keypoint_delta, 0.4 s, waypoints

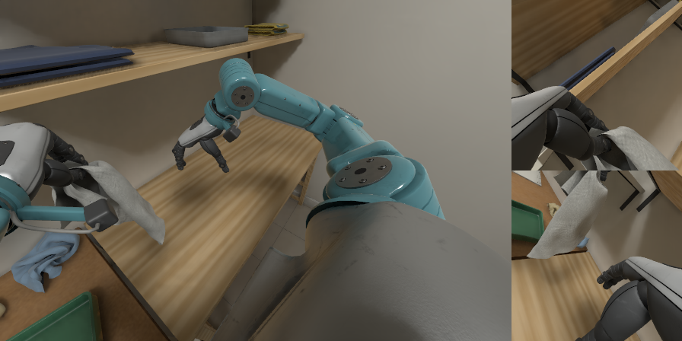R -137 293 329, 0 100 0, -99 0 12, 96, tips 15 -12 123, 21 105 124, 4 107 125. L -292 184 205, -32 77 56, 38 64 -66, 0, tips 15 -37 125, 22 -51 126, 5 -50 126. Base. Head -55 43. Camera 626, 0 68 73, 100 0 0

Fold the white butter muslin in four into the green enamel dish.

R499500499500500501500500501t500500500i500500500m500500500 L499500499501500501501500501t504466484i495524488m500512493 B503451508
